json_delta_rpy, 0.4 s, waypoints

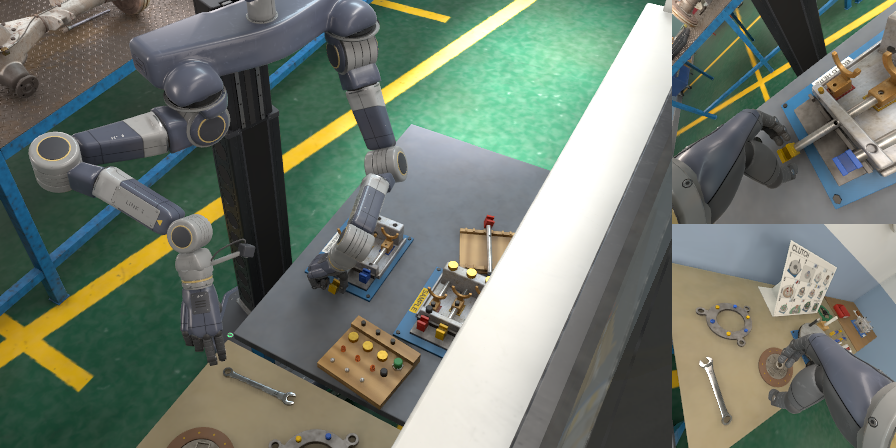R 421 -420 222, 0 0 -100, 88 -47 0, 44, tips 16 17 124, 24 76 125, 6 76 126, -10 41 66, -21 39 60. L 325 -53 33, 14 10 -99, 93 33 17, 36, tips 15 -21 124, 23 -72 125, 6 -72 125, -10 -40 66, -21 -39 59. Base. Camera 1199 -712 1358, -56 43 -71, 62 78 -2

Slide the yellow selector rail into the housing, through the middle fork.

{"right": {"position": {"x": 0.3, "y": 0.1, "z": 0.0}, "grip": 0.46, "thumb": {"thumb_x": -0.1, "thumb_y": 0.1, "thumb_z": 0.0}, "index": {"index_x": 0.0, "index_y": -0.1, "index_z": 0.0}, "middle": {"middle_x": 0.0, "middle_y": -0.4, "middle_z": 0.0}, "ring": {"ring_x": -0.1, "ring_y": -0.1, "ring_z": -0.3}, "little": {"little_x": 0.2, "little_y": 0.0, "little_z": 0.1}}, "left": {"position": {"x": 2.8, "y": 2.5, "z": -1.4}, "rotation": {"roll": -8.7, "pitch": 19.0, "yaw": -0.4}, "thumb": {"thumb_x": 0.1, "thumb_y": 0.8, "thumb_z": -0.1}, "index": {"index_x": 0.0, "index_y": -0.1, "index_z": 0.0}, "middle": {"middle_x": 0.0, "middle_y": 0.1, "middle_z": -0.1}, "ring": {"ring_x": 0.0, "ring_y": 0.0, "ring_z": 0.1}, "little": {"little_x": 0.1, "little_y": -0.1, "little_z": 0.1}}, "base": {"forward": 0.0, "left": 0.1, "turn_left": 0.0}}
